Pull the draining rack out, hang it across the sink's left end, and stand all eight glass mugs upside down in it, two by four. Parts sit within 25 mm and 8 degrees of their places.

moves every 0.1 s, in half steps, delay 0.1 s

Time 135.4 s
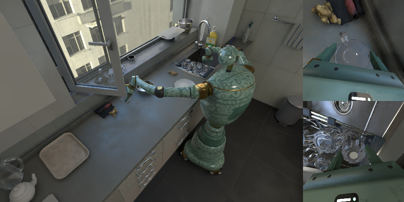C545 R651775665500600500599500486069e706706620 L427768536445582486476500597099e511716494

R502510500500496500500 L500500498500500500460
R500504498
R500502498 L502500498
L502500500500500500460
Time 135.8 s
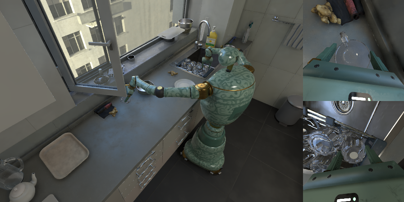C545 R651777665500600501599500488069e706707620 L427768536445582486476500597080e511716494

L500500500500500500490
L500500500500500500490
L500500500500500500490
hold
hold
R500498500500500500500
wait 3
R500500500500500500510
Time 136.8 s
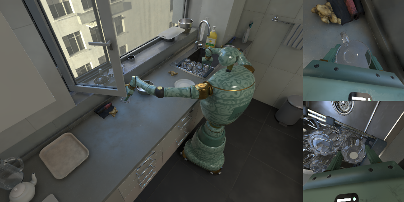C545 R651777665500600501599500488069e706707620 L428768536445582486476500597078e511716494

R500500500500500500508
hold
hold
R500496498 L500496500
R502490498 L500486500
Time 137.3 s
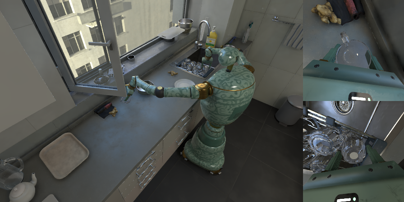C545 R651777665500600501599500488077e706707620 L428768536445582486476500597078e511716494

R502480500 L502470500
R502464500498500502500 L504448498
R497450494498500504523 L506430499
R483442488495500509500 L511422505504502500500
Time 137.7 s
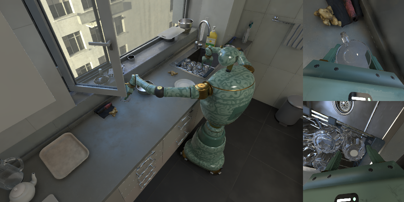C545 R650771665499600500599501488077e707703619 L428761536445582486477500597078e510712492

R463442476490500517500 L524428516508508497500
R440450460483500528500 L543442526515514492500
R423458450478502536500 L562454540523518490500
R410462443476502543500 L581464550529524487500
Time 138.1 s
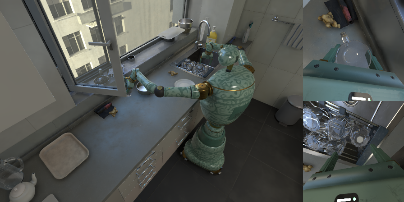C545 R640759658483598491598516487100e707702619 L435747540447585498484492598078e510709485

R405464439474502545500 L594472559533528485500
R403464437473500547500 L599474560534530482500
R403464437473500547500 L599472562534530482500
R403462437473502547500 L599470562534530482500
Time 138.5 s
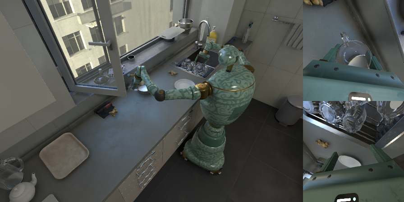C545 R619751645452583473588544481100e705710620 L455740553460587529502469595079e511708474

R403460439473502547500 L601470560536530482500
R403460439473502547500 L603470560536530482500e505494471
R405460439473502547500 L603468560536530482500
R408458441473502547500 L600466558536530482500
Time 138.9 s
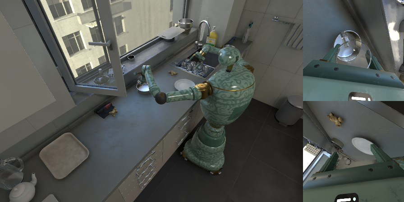C545 R597742632427555459568566468100e700721619 L477734566481579558516444581079e512708468

R408458441473502549500 L602468556534530482500
R408456441473502549500 L602466556536530482500
R410456443473502547500 L602464556536530482500
R410456445473502547500 L602464556536530482500
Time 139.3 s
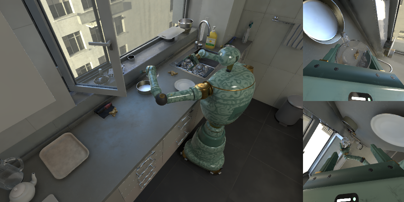C545 R577733619414517452542578453100e688736615 L499728579506562579524423559079e512709467

R414458446474502545500 L602464554536530482500
R421464450478502538500 L600464552534528482500
R431470457483502530500 L595468549533526485500e495514529
R446478465490502519500 L583474542527522487500
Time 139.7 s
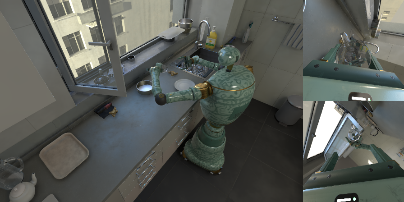C545 R559724608414482452518577439100e670747605 L521720591531538587523408531079e511712472

R463486476495502509500 L564482532519514490500
R481490488 L544492520511508493500
R493496495 L525496510
L510496503
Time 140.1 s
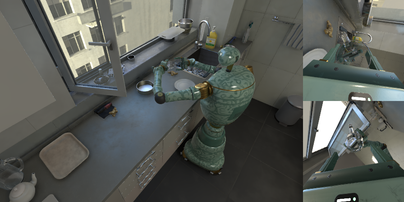C545 R552721604415475453513576436100e665747603 L533718597541525588520404518079e511715477

R500500498
hold
hold
R495498494500500502487
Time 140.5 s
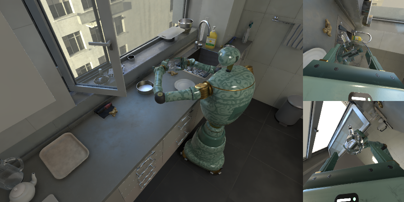C545 R551722603415475453513576436100e665748603 L533718597541525588520404518079e511715477

R487498489
R476496482500498502500
R470494479502500502500
R468492479502500502500
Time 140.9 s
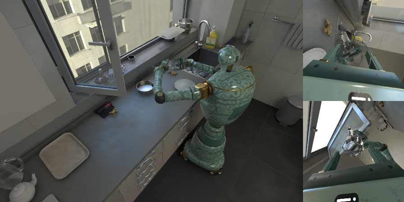C545 R546721600416474453512577437087e660747600 L533718597541525588519404518079e511715477

R470490481500500502500
R478492486
R487494491500500500460
R495496494500500500460
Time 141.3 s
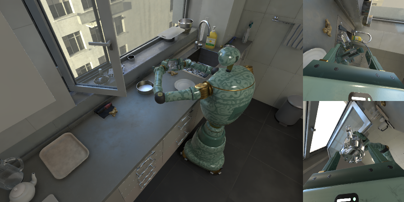C545 R541720597416473452512577437087e655745598 L533718597541525588519404518079e511715477

R500498498500500500460
hold
R502498498500500500460
R502500498500500500490
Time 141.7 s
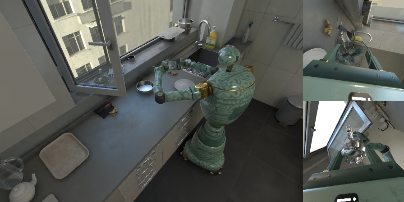C545 R541720597416473453511577437070e654745598 L533718597541525588520404518079e511715477

R502500498500500500490 L502496500502500500514
R502498498500500500490
R502498498
hold
L500500498500500500518
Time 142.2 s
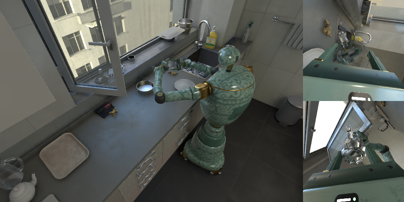C545 R541720597416474453512577437070e655745598 L533718597541524588520404518093e511715477

R508498501 L496498496
R515500507 L489496491
R527504513502500498500 L480494486
R540508518506498495500 L474490483
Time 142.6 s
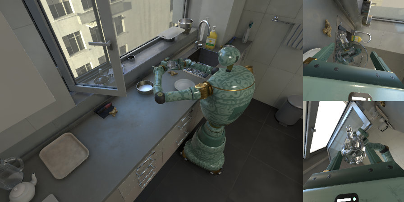C545 R544721599416475453513577437070e658746600 L531717596541524588520404518110e511715475

R555514527511498487500 L476490484
R568518533516498478500 L481492488
R578520540525496467500 L491494493
R585522544530494461500
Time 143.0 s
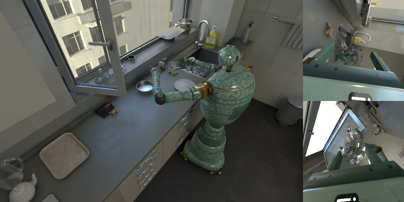C545 R556725605414491450524580445070e673740610 L526716593541524588520404518110e511714473

R589524545532494457500 L500500498
R591524547534494456500
R591522549534494456500
R593522549532494457500
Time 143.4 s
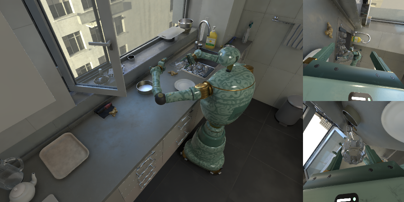C545 R575731615420533449553578467070e688722619 L526716593541524588520404518110e511714473

R594522551532494457500
R594520553534494456500
R596518553534496456500
R598518552534494454500
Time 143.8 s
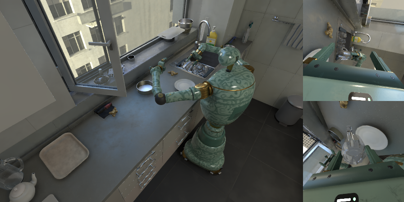C545 R596736626440569459578561488070e696706620 L526716593541524588520404518110e511714473

R598516554534494454500
R598514554534496456500
R598514554534494456500
R596514555532494457500
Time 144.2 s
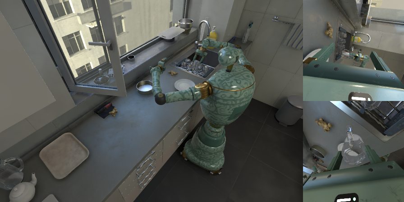C545 R617741638470593479595532503070e700694619 L526716593541524588520404518110e511714473

R583518548528496461500
R568522537523496470500
R547524525516498480500
R525524514509498489500
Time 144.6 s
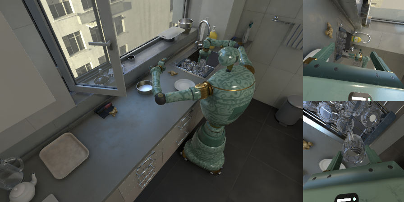C545 R634746648496600497599505510070e702690618 L526716593541524588520404518110e511714473

R511516505503498494500
R502508500502500498500
hold
hold
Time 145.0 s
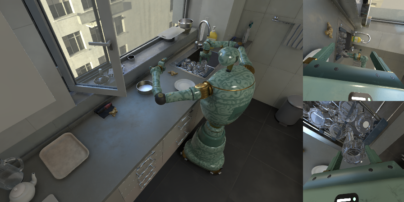C545 R636750649499600500599501510070e702690618 L526716593541524588520404518110e511714473

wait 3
R500494500
hold
R500496498
hold
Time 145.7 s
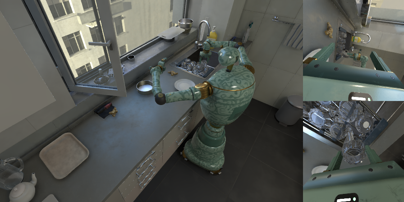C545 R636749649499600500599501510070e702690618 L526716593541524588520404518110e511714473

hold
R500498498
R500502500
R500512500498498498500
R500524498
R500536498
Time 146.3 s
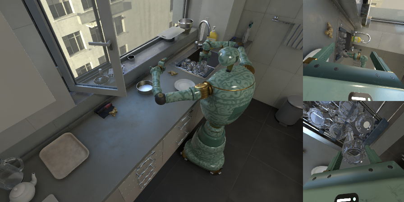C545 R636752649500600499599500511070e701692618 L526716593541524588520404518110e511714473

R500542500
R502546500
R502548498
R502546498
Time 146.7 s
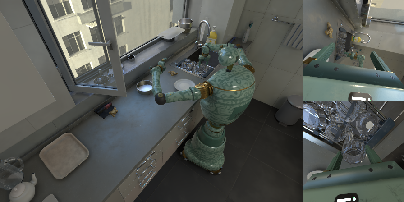C545 R636762649500600499599500511070e701698619 L526716593541525588520404518110e511714473

R500542498
R500536498500502500500
R500530498
R500524498500502500500
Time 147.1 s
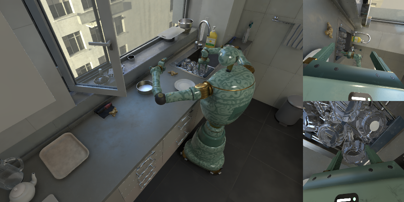C545 R636772649500600498599500510070e700703620 L526716593541525588520404518110e511714473

R502520498
R502514498
R500510498
R500504498
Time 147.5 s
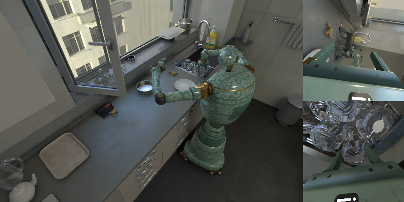C545 R636777649500600498600500510070e700705620 L526716593541525588520404518110e511714473

hold
hold
R500500498500502500500
R500500498500502500510
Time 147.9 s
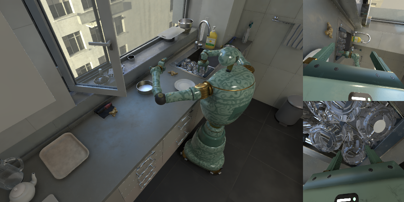C545 R636778649500600499600500509070e700705620 L526716593541524588520404518110e511714473

R502500500500500500508
hold
hold
R500498498
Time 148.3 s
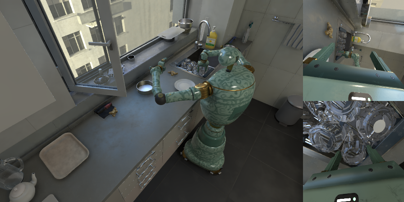C545 R636778649500600499600500509078e700705620 L526716593541524588520404518110e511714473

R500490498
R500480500
R500466500
R502452498500500500523
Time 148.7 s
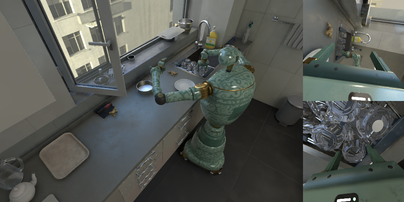C545 R636774649500600499600500509078e700703620 L526716593541524588520404518110e511714473

R505436491
R508424483
R515418472
R520416462
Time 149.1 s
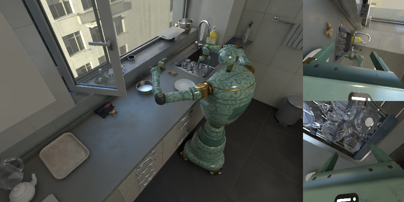C545 R638758645500600499600500509101e705695619 L526716593541524588520404518110e511714473

R522420458
R522428460
R517446468
R512464477
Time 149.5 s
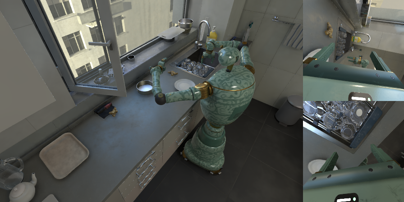C545 R642741636500600499600500509101e711687616 L526716593541524588520404518110e511714473

R507482489
hold
hold
R500500498
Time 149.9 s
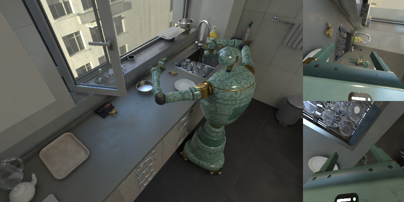C545 R643740636500600499600500509101e712686615 L526716593541524588520404518110e511714473

hold
hold
hold
hold
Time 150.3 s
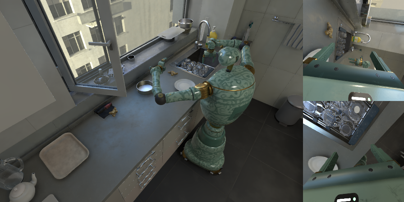C545 R643740635500600499600500509101e712686615 L526716593541524588520404518110e511714473

hold
hold
hold
hold
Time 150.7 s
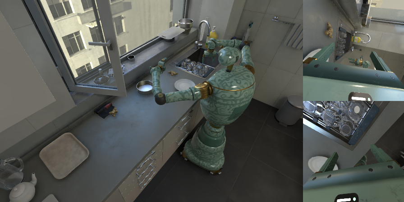C545 R643740636500600499600500509101e712686615 L526716593541524588520404518110e511714473

hold
hold
hold
hold
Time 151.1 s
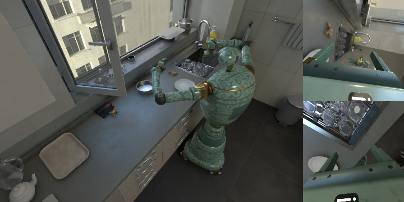C545 R643740636500600499600500509101e712686615 L526716593541524588520404518110e511714473

done
